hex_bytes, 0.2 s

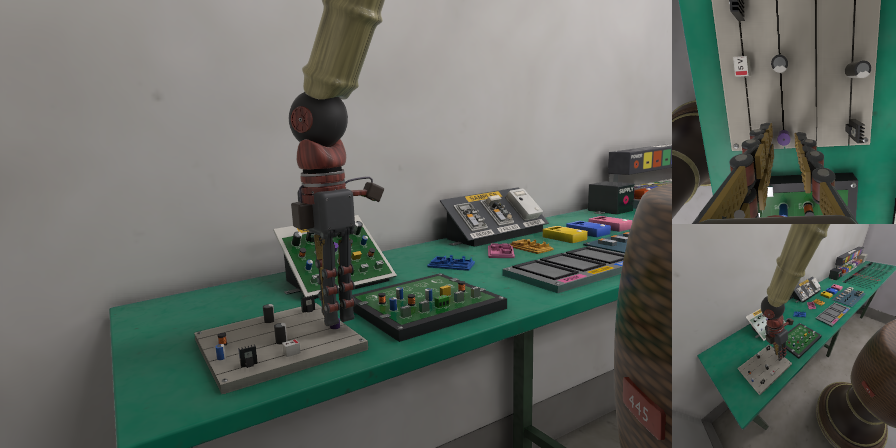R -23 263 671, 0 100 0, -44 0 90, 25. Base. Camera 1111, -1 20 98, 100 7 0

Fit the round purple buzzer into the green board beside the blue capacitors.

8028038528047FE8C0CEF800800800
